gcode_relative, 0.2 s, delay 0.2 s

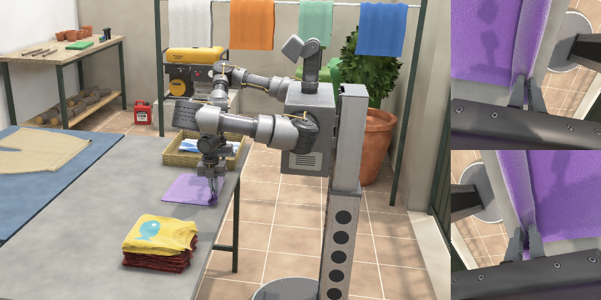R 399 -96 57, -11 7 -99, 99 0 -11, 11. L 394 90 57, -11 -6 -99, -99 1 10, 8. Base. Camera 62 1799 923, 16 -92 -37, -98 -17 1

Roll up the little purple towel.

T1 G91 G1 X7.6 Y-0.4 Z-0.5 A0.2 B5.7 C0.4 S7.2
T2 G91 G1 X9.3 Y-0.5 Z0.7 A-0.1 B5.8 C-0.4 S6.1
